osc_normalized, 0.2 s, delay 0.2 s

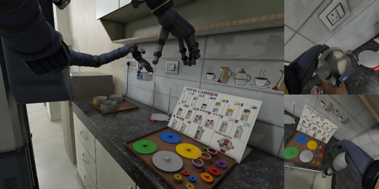R 409 -372 427, 0 0 -100, 100 0 0, 96, tips 15 -12 123, 21 106 124, 4 106 125, -13 107 122, -28 104 102. L 656 271 320, 5 1 -100, -98 -19 -5, 96, tips 16 22 117, 22 -117 117, 4 -116 120, -12 -114 118, -28 -108 100. Base. Camera 131 -731 426, 44 87 -23, 90 -44 4

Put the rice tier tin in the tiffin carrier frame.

[0.000, 0.000, 0.000, 0.000, 0.000, 0.000, -1.00, 0.000, 0.000, 0.000, 0.000, 0.000, 0.000, 0.000, 0.000, 0.000, 0.000, 0.000, 0.000, 0.000, 0.000, 0.000, 0.118, -0.263, 0.027, 0.000, 0.000, 0.000, -1.00, 0.000, 0.000, 0.000, 0.000, 0.000, 0.000, 0.000, 0.000, 0.000, 0.000, 0.000, 0.000, 0.000, 0.000, 0.000, 0.000, 0.000, 0.000]
